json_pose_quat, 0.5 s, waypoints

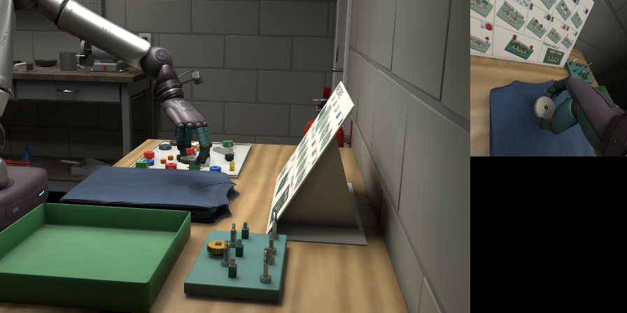R 493 164 100, 0 0 -100, 77 -64 0, 44, tips 15 16 124, 24 75 125, 7 76 125, -10 43 56, -22 41 51. Base. Camera 735 -1097 412, -11 97 -24, 99 12 2
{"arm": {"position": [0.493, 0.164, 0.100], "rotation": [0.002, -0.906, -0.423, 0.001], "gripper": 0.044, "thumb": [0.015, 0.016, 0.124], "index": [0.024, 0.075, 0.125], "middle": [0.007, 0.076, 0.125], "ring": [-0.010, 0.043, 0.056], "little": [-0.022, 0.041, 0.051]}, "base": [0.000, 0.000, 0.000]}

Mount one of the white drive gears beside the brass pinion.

{"arm": {"position": [0.579, -0.045, 0.105], "rotation": [0.001, -0.879, -0.477, -0.002], "gripper": 0.030, "thumb": [0.016, 0.032, 0.122], "index": [0.023, 0.068, 0.124], "middle": [0.006, 0.068, 0.123], "ring": [-0.010, 0.043, 0.055], "little": [-0.021, 0.040, 0.052]}}
